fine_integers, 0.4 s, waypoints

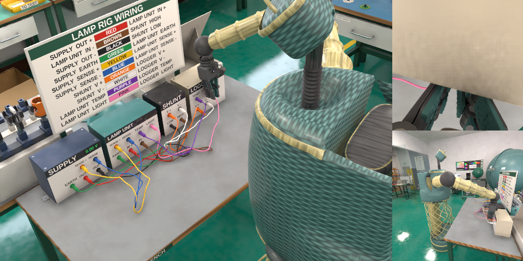R 707 -492 892, -12 2 -99, -19 -98 1, 12. Base. Camera -322 911 2064, 50 -61 -62, -81 -58 -8
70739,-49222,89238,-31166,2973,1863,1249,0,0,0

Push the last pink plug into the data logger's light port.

71106,-49344,89260,-31180,2986,1696,0,0,0,0
